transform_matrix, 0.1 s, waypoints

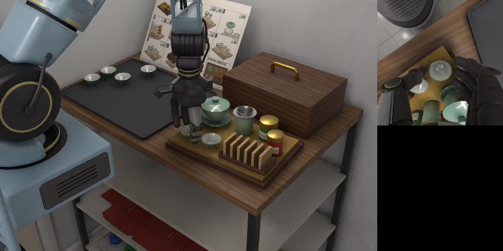R 576 107 59, 2 3 -100, 47 88 4, 64, tips 0 -44 176, 30 41 178, 0 44 178, -30 42 178. Base. Camera -198 -745 838, 56 62 -56, 73 -68 -3
matrix: -0.881 0.472 0.017 0.576 0.473 0.881 0.031 0.107 0.000 0.035 -0.999 0.059; gripper: 0.064; thumb: 0.000 -0.044 0.176; index: 0.030 0.041 0.178; middle: 0.000 0.044 0.178; ring: -0.030 0.042 0.178
base: 0.000 0.000 0.000

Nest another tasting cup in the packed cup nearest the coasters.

matrix: -0.881 0.472 0.017 0.577 0.473 0.881 0.031 0.108 0.000 0.036 -0.999 0.080; middle: 0.000 0.043 0.178; ring: -0.030 0.043 0.178
base: 0.001 0.000 0.000
